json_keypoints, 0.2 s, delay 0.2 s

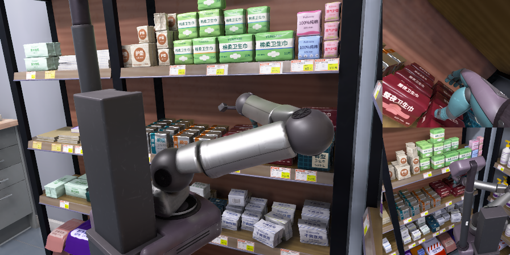R 572 96 1032, 51 19 -84, 77 34 55, 75, tips 15 2 125, 21 91 126, 4 92 126, -13 92 122, -27 91 108. Base. Camera -391 -607 1330, 64 73 -25, 74 -67 -7
{"arm": {"points": [511.1, 73.0, 1133.0, 536.0, 80.0, 1006.6, 608.6, 112.3, 1058.2], "thumb": [14.9, 1.8, 124.8], "index": [21.0, 91.4, 125.8], "middle": [3.8, 91.6, 125.7], "ring": [-12.7, 92.0, 121.6], "little": [-27.2, 91.5, 108.4]}, "base": [0.0, 0.0, 0.000]}

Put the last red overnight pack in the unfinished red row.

{"arm": {"points": [572.9, 44.1, 1161.0, 612.1, 11.8, 1042.4, 684.1, 42.8, 1095.6], "thumb": [15.0, 1.8, 124.8], "index": [21.0, 91.6, 125.7], "middle": [3.8, 91.8, 125.7], "ring": [-12.7, 91.6, 121.5], "little": [-27.8, 93.9, 107.3]}, "base": [0.0, -0.1, 0.000]}
